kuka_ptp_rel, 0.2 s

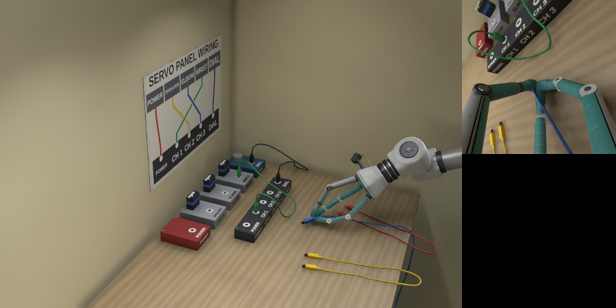R joints 98 120 -109 112 -45 24 -64, 496 -518 783, 76 24 -60, -57 -18 -80, 0, tips 0 -9 200, 4 -1 198, -3 4 199. Torso joints 169. Base. Camera 459 718 1587, 19 -87 -46, -98 -22 1

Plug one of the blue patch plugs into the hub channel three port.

; hold
